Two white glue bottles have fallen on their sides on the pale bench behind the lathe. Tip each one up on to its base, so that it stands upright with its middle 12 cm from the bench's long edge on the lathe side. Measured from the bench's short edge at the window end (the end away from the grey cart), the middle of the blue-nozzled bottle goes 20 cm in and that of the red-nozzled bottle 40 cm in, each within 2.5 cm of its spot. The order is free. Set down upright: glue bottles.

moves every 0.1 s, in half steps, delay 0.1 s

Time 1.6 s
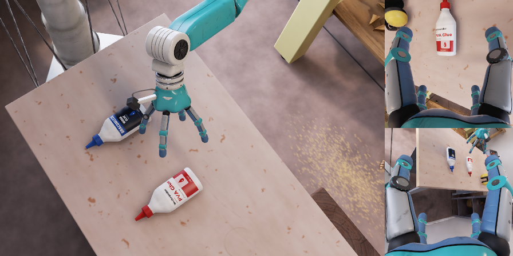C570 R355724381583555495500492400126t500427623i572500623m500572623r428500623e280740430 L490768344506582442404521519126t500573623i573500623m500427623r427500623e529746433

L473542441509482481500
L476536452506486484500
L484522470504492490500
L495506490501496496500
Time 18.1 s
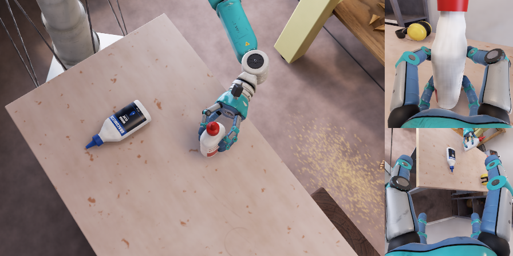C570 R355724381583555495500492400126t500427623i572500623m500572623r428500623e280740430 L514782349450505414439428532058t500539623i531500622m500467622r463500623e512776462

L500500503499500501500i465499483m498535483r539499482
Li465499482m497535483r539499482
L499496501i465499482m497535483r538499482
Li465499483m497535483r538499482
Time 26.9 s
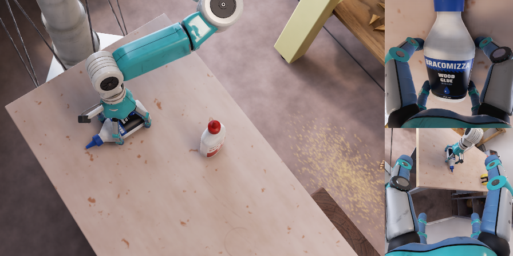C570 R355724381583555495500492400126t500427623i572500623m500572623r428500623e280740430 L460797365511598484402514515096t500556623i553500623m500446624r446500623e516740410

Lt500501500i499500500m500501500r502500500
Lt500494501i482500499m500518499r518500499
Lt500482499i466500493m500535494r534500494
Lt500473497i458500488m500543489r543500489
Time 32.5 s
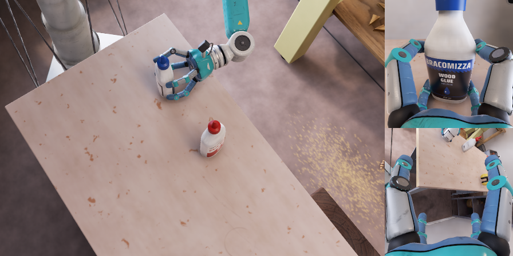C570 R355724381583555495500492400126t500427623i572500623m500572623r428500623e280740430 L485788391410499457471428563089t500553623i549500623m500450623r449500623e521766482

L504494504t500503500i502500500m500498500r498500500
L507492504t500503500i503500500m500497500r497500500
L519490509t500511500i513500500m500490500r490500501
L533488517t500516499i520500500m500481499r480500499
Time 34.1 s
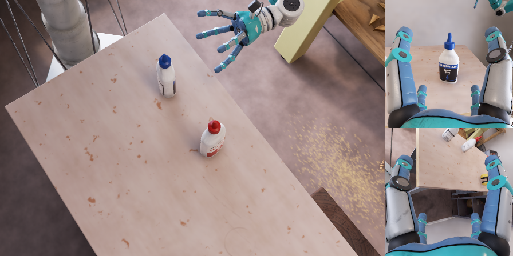C570 R355724381583555495500492400126t500427623i572500623m500572623r428500623e280740430 L513765405410499457471428563126t500573623i573500623m500427623r427500623e531750492

hold
hold
hold
hold
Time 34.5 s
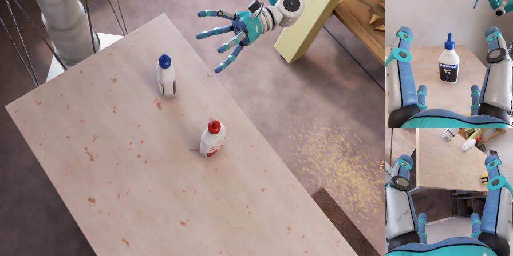C570 R355724381583555495500492400126t500427623i572500623m500572623r428500623e280740430 L513765405410499457471428563126t500573623i573500623m500427623r427500623e531750491

hold
hold
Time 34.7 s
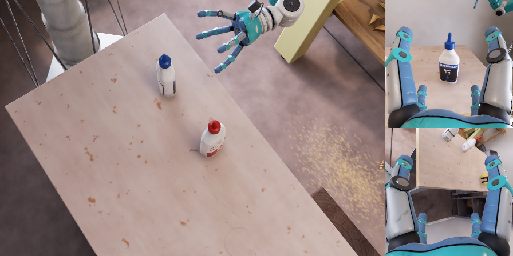C570 R355724381583555495500492400126t500427623i572500623m500572623r428500623e280740430 L513766404410499457471428563126t500573623i573500623m500427623r427500623e531750491

hold
hold
hold
hold
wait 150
done
